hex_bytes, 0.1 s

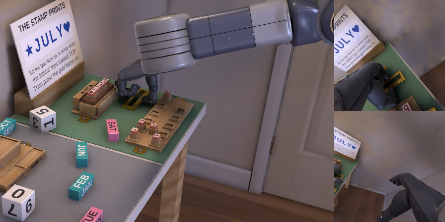R 208 300 1375, 0 100 0, -81 0 59, 96, tips 15 -12 123, 21 106 124, 4 106 125, -13 107 122, -28 104 102. L -20 650 1191, 0 100 0, 92 0 -38, 16, tips 17 -25 106, 17 -67 108, 6 -44 74, -10 -40 66, -21 -39 60. Camera 1451, 4 49 87, 100 -9 0

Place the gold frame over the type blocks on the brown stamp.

800800800800800800000800800800800800800800800800800800800800800800800800800800800800FFF7FF7F17FD8008197FD800800800800800800800800800
